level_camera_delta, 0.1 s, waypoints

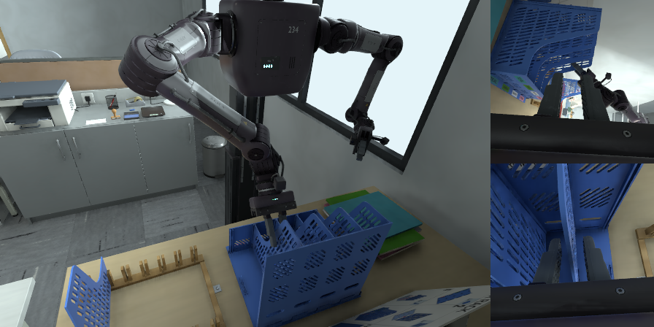R 109 511 453, 21 76 -61, -94 -1 -33, 24. L 456 461 836, -39 14 -91, -6 -99 -13, 20. Base. Camera 728, 2 53 85, 100 -4 0

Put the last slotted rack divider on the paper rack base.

R497486510502500499500 L500500500500500501500 B500500500
